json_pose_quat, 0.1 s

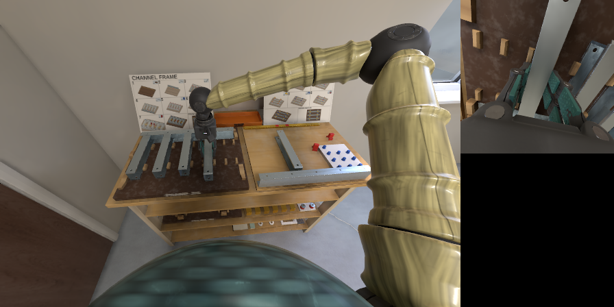R 612 97 79, 1 2 -100, -9 100 2, 35. Base. Head 0 46. Camera 131 0 553, 70 0 -72, 0 -100 0
{"arm": {"position": [0.612, 0.097, 0.079], "rotation": [0.003, -0.046, 0.999, 0.012], "gripper": 0.035}, "base": [0.000, 0.000, 0.000], "head": [0.000, 0.800]}

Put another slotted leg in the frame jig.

{"arm": {"position": [0.626, 0.098, 0.077], "rotation": [0.004, -0.046, 0.999, 0.012], "gripper": 0.000}}
